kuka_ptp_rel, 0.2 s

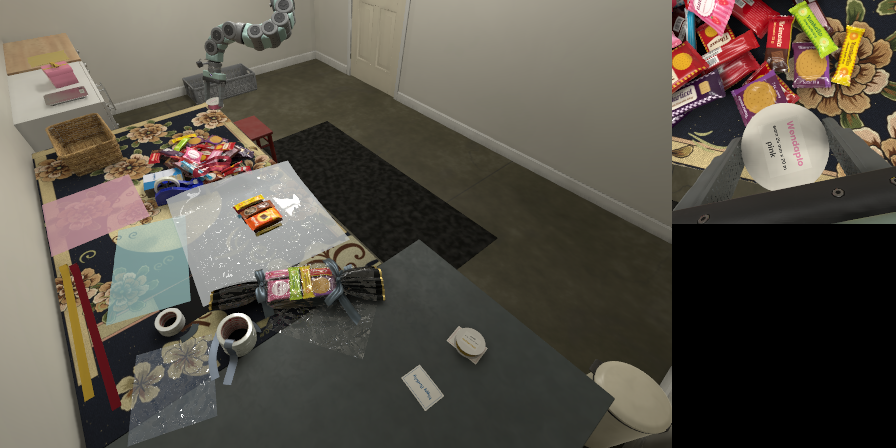R joints 18 -3 -28 31 -35 -31 106, 522 31 190, 32 20 -93, 52 -86 0, 82. Torso joints 496. Base. Camera 767 1752 976, -34 -60 -73, -87 49 0

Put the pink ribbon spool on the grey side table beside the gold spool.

GRIP(72.6)
SET_base({forward 1.0, left 9.2, turn_left 0.10})
